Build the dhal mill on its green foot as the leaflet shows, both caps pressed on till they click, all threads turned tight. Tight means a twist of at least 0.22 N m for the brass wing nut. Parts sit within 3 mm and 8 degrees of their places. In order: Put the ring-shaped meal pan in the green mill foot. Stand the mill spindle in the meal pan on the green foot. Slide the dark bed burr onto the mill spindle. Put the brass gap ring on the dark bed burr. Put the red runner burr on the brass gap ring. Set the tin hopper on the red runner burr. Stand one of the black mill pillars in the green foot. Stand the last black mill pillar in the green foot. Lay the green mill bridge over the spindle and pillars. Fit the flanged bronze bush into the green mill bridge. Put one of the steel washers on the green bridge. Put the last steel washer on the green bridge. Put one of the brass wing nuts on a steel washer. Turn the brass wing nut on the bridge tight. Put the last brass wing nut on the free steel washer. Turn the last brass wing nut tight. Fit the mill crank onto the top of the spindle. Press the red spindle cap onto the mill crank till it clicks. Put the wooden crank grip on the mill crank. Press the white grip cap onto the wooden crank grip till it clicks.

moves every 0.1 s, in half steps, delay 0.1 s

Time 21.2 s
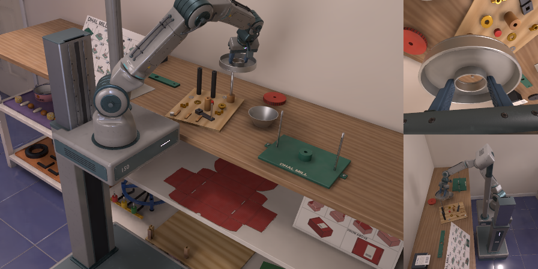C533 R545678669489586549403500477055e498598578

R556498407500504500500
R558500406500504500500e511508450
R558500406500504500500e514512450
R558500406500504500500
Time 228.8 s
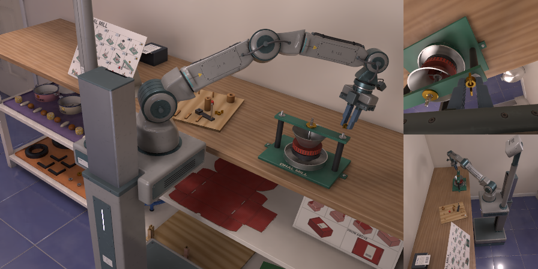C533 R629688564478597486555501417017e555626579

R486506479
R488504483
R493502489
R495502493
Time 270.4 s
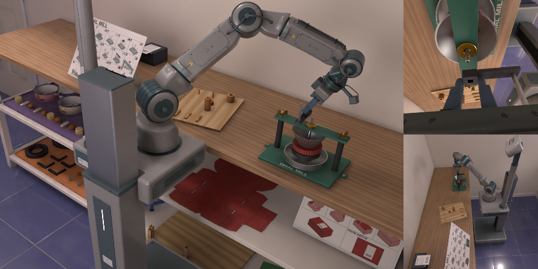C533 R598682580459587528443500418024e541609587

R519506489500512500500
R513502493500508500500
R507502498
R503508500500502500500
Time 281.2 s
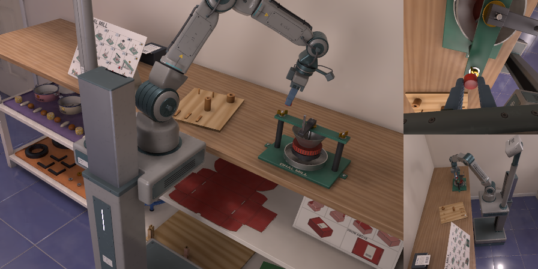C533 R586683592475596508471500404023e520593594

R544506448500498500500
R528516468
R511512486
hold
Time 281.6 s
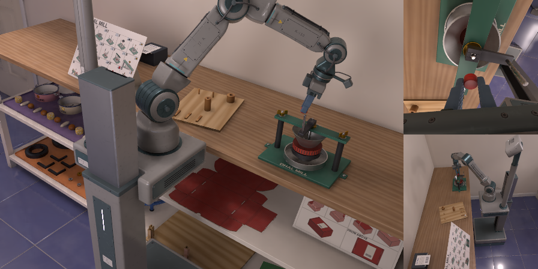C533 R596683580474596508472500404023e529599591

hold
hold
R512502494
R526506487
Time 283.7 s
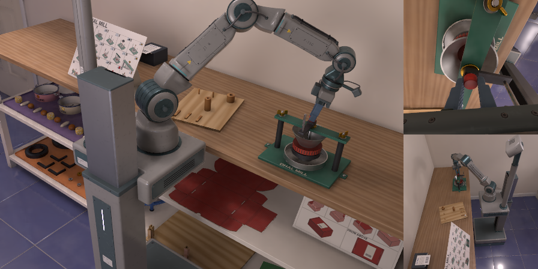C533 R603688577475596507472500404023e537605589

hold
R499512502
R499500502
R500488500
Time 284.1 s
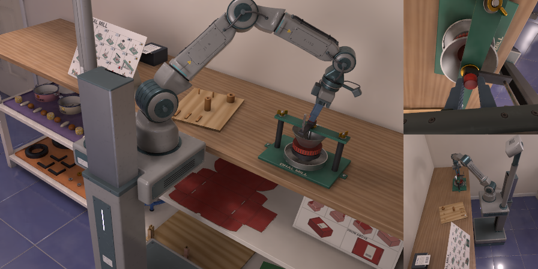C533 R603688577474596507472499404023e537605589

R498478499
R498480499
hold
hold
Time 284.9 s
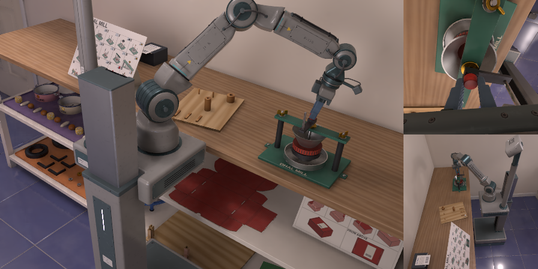C533 R603687577474596507472499404023e536604589

R500510500
hold
hold
R498502499500500500511
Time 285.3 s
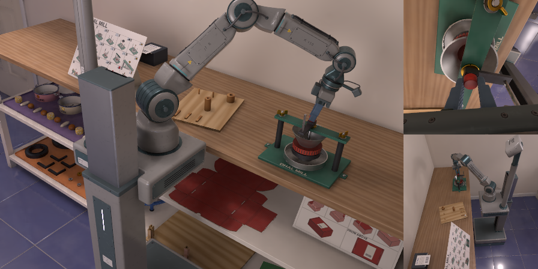C533 R603688577474596507472499404023e536605589

hold
R500500500
hold
hold
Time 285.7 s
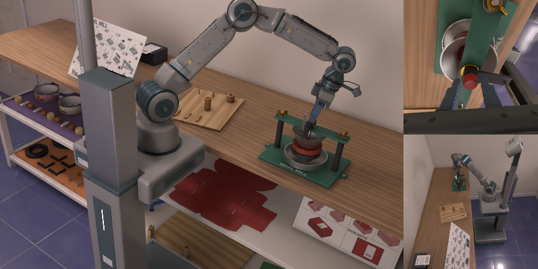C533 R603688577474596507472499404034e536605589

hold
R499480502
R492460507500498500500
R472452526
R447460548499496502500e447464522
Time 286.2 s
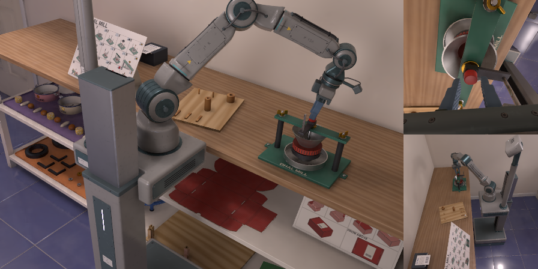C533 R603684577474596507473499404034e535603589

R431480565e438462530
R426502571502498501500
R423516572502498501500
R423522572
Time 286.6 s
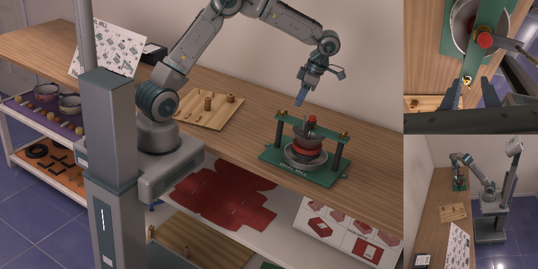C533 R589680590474596506474499403034e522595594

R423524575500496503500
R425524573
R424524570502498501500
R423524572502498501500
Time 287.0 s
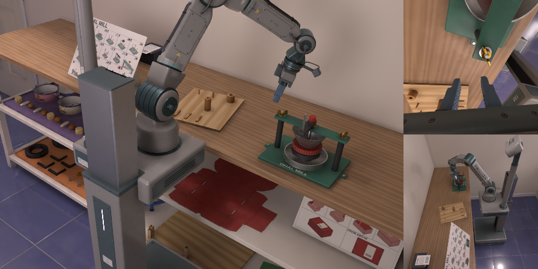C533 R573685605472596506477499403034e511590597

R423524572502496501500
R425524573e458492518
R425524573500498500500
R425524573500498500500
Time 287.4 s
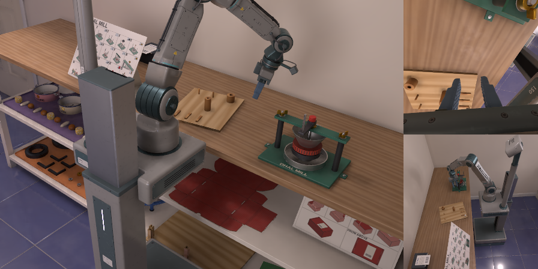C533 R556690620472596506478500402034e501587600

R423524572502496501500
R424524570502496501510
R423524572
R425524573500498503500
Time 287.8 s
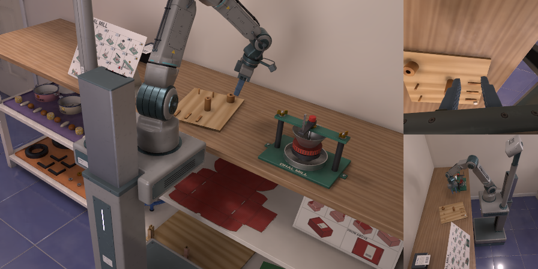C533 R539696636471596505481500402042e493586603

R426524571
R427528570502498501500
R431532565
R440534557502498501500e477518535
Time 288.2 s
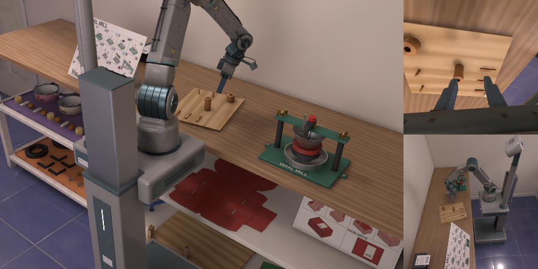C533 R523701651470595505482499402044e488588609

R458532541
R477528523502498501500
R491516508
R499506502
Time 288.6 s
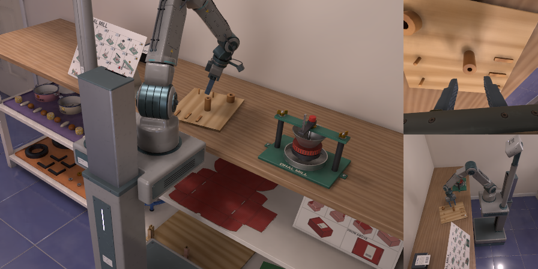C533 R513708660469595505484500401044e485591615

hold
hold
R501516498
R500534497
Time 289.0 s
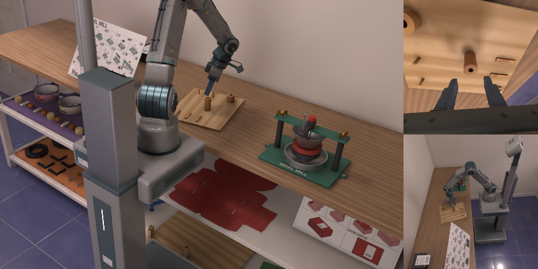C533 R513709661469595505484500401044e485592616

R498542499
R501542498
R501538498
R500532500
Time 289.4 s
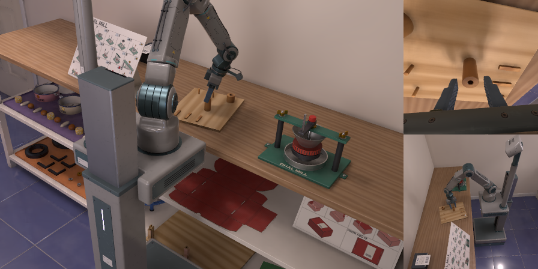C533 R513718660469595505484500401044e487595620

R500518500
hold
hold
R500500500500500500460
R500500500500500500460
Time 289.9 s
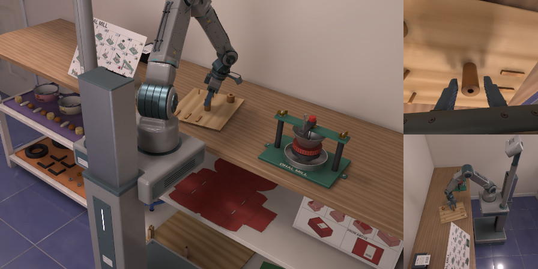C533 R513721660469595505484500401044e489597622

R500500500500500500460
R500500500500500500490
R500500500500500500490
R500500500500500500490
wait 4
R504480495
R511462489
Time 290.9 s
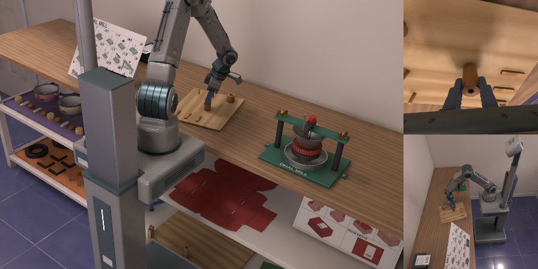C533 R513721660469595505484500401026e489598622

R526450470500498500500
R544446448
R555448434
R561452429
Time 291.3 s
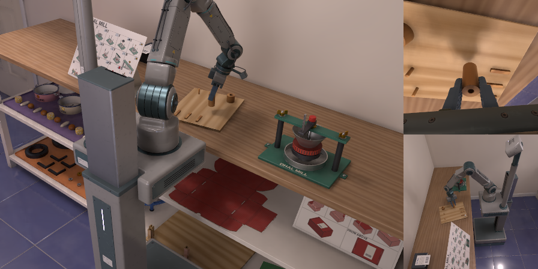C533 R518712654469595505485500401026e489592615

R563456427
R564458426
R562458424498498499500e515486468
R564458426e514490473
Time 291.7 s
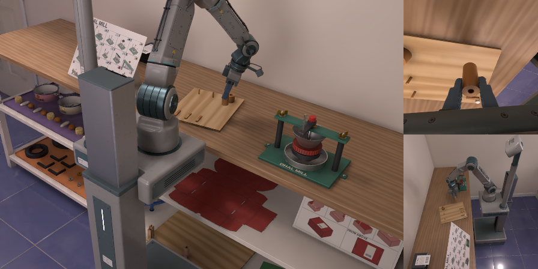C533 R532702639469595505485501401026e493587605

R563458427
R563458427499498502500
R564458426
R564460426
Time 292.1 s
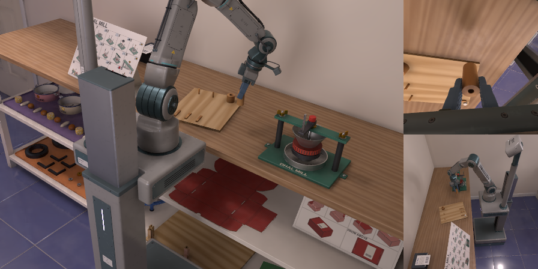C533 R545693623469595505486500401026e496585599

R564460426
R564458426
R564458426500498500500
R563460427
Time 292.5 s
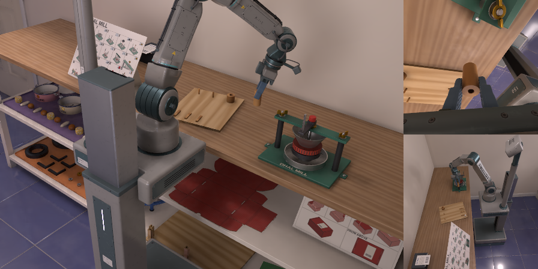C533 R559684607469595504486500401026e502584594

R563460427
R564458426
R564458426
R564460426500498500500e546520490
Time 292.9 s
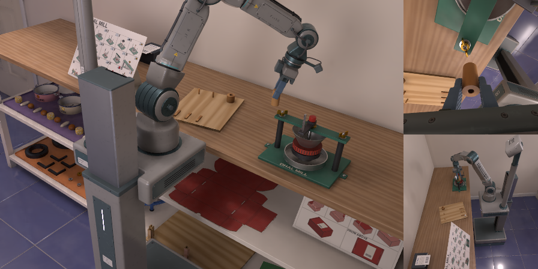C533 R573675591469595504487500401026e510586590

R563460427
R563462427
R561470429
R555480437
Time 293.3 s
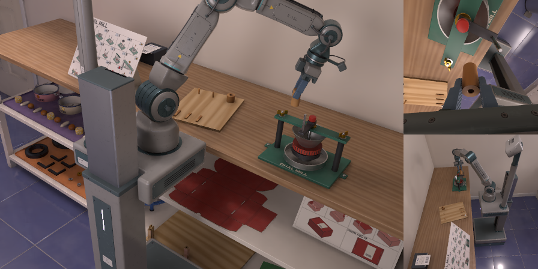C533 R587666575469595504488500401026e521591587

R539496454498498499500
R522508472
R510508487
R504502495500500500500
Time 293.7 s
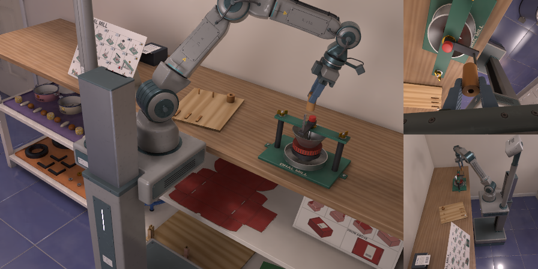C533 R596665564469595503489500401026e529596583

R502500501
hold
R499500502
hold
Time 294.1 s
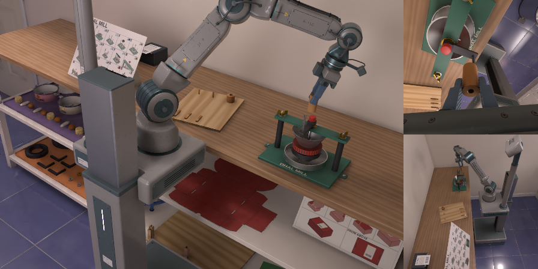C533 R596665564469595503489500401026e530596582

R494502498
R487506494
R479506491
R479506491
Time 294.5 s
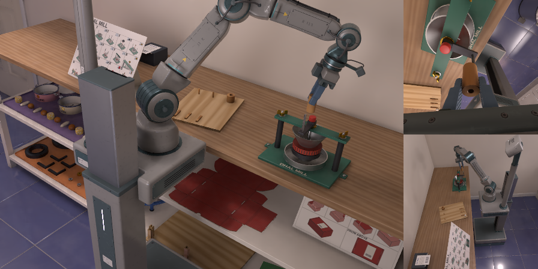C533 R595666564469595503489500401026e529596582

R483504492
R491504495
R497504498
R498506499
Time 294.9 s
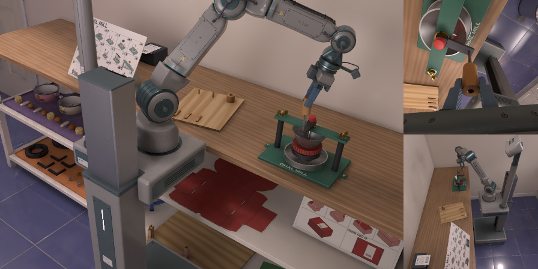C533 R592667562469595503489500401026e527594582

R500508500
R500508500
R500506500
hold
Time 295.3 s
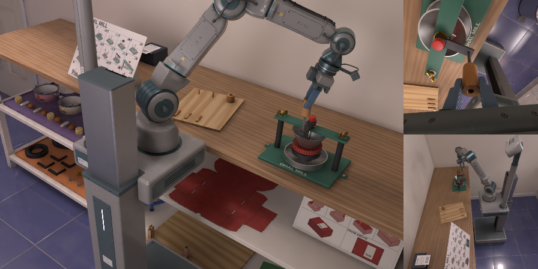C533 R592668562469595503489500401026e527594582

hold
hold
R500516500
R500534500501500498500
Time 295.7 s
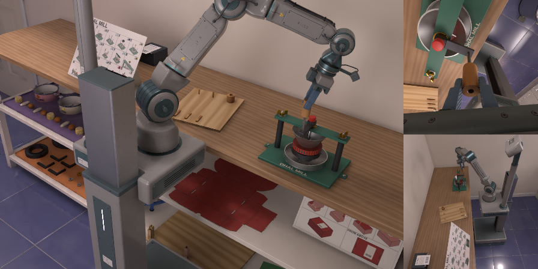C533 R592669562469595503489500401026e527594582

R500546500
R500550500501500498500
R499548502501500498500e513514510
R499540502501500498500
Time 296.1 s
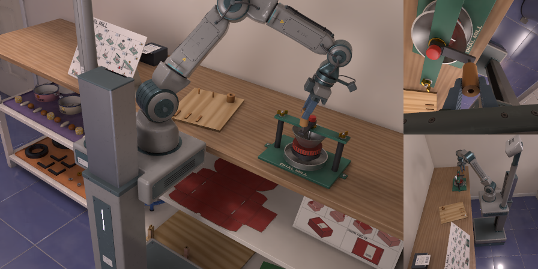C533 R592679562470595504489501401026e529596583

R500526500
R500516500
hold
hold
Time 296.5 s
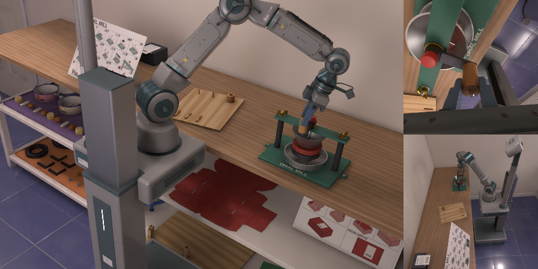C533 R592684562471595505489502401026e530597584

hold
R500500500500500500512
hold
hold
hold
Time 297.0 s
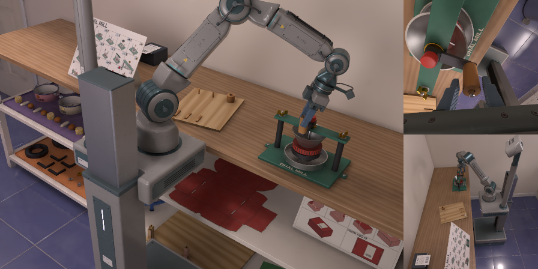C533 R592684562471596505489502401038e530597584

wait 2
R499478502
R496454505
R480434515502500501500
R461430527500502503500
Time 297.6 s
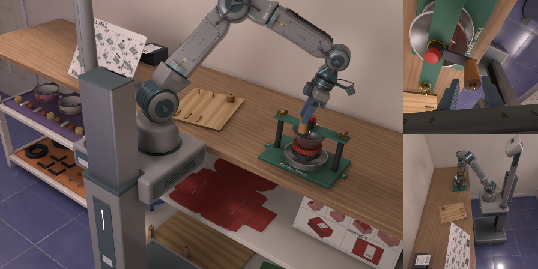C533 R591680562471596505489502401038e529596584

R437452545499502504500
R419486558
R412516566500500503500
R414530564502502504500
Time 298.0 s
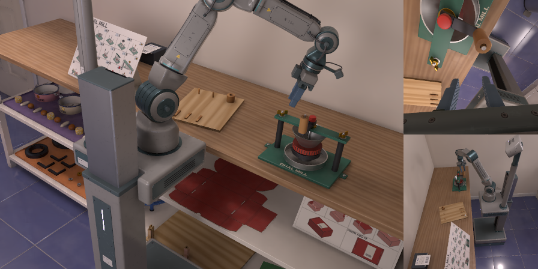C533 R579670571469595505488501401038e515587584

R415536563501502506500
R415538563
R415538563500500503500
R415536563e453484498
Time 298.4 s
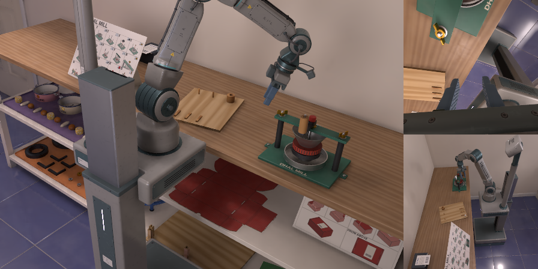C533 R560677585467594505487501401038e502581584

R416536561500502503500
R415538563
R415538563500500503500
R415536563500500503500
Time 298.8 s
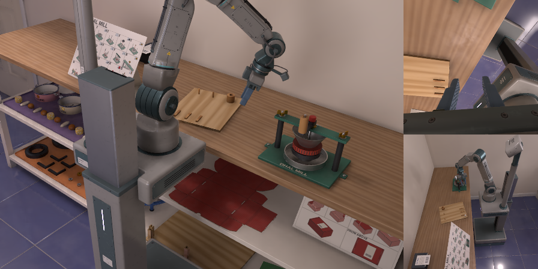C533 R542686598465594506486501401038e493578583

R415536563500502503500
R416536561502502504500
R416536561
R416538564
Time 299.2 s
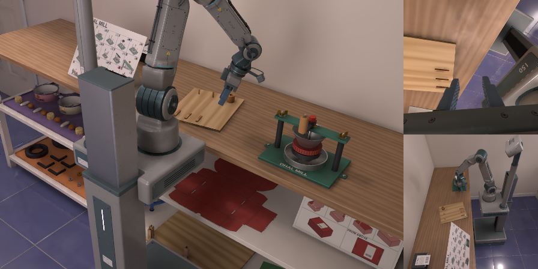C533 R523694612463593506486501401038e488577584

R415538563500500503500
R415538563500502503493
R416536564500502503500
R416536564
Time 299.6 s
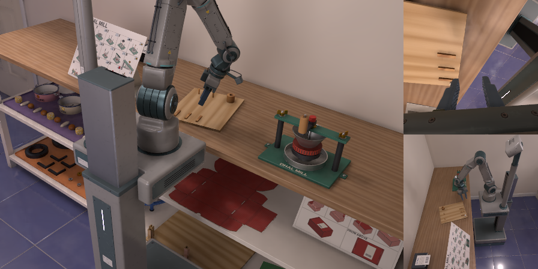C533 R505702625462592506485500401033e485578589

R416538561502500504500e479516550
R416540561
R424544557
R435546550502502501500
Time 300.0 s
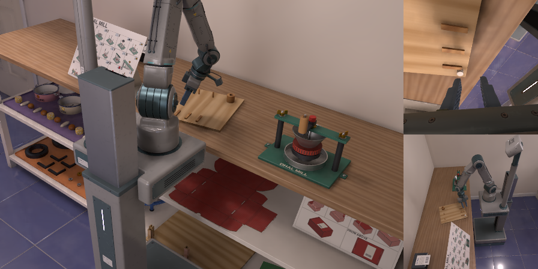C533 R486710638460591506485500401031e480582600

R454540535
R474532520500502503500
R491518508
R500506503502500501500
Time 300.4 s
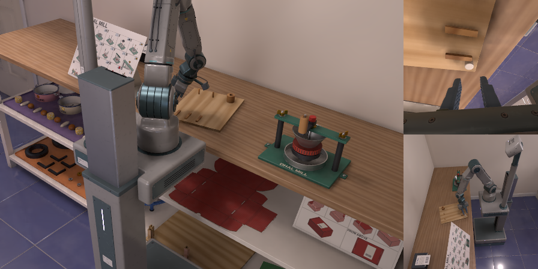C533 R476719646459591506484500401031e478587610

R500500500
hold
R500502500
R503516500
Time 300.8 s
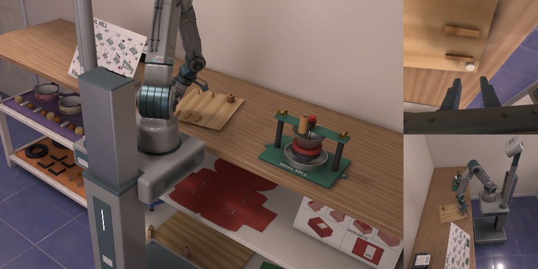C533 R475720646458591507484500401031e479588611

R504532498
R504540498
R501534498
R500520497
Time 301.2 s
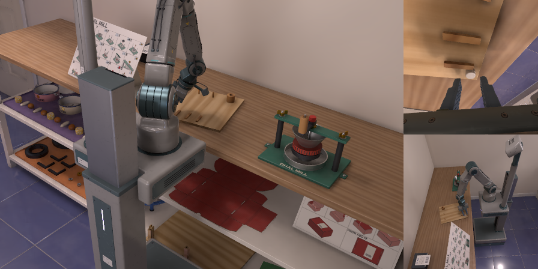C533 R476725646458591507484500401031e481591615

hold
R500500500
hold
R500500500500500500469
